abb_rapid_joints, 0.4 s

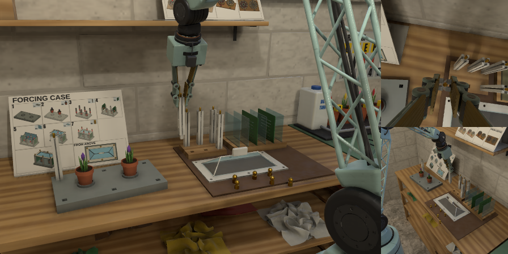R joints 27 17 106 -9 38 19, 698 -370 256, 25 -23 -94, -64 -77 2, 21. Torso joints 18. Camera 74 658 550, 47 -83 -32, -87 -49 1
MoveAbsJ [26.6,17.1,106.1,-9.0,38.0,19.2], vmax, fine, tool0;
g_MoveTo 21.3;
Set_torso [17.5];

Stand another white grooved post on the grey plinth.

MoveAbsJ [18.5,18.4,104.5,-9.8,38.5,25.4], vmax, fine, tool0;
g_MoveTo 0.0;
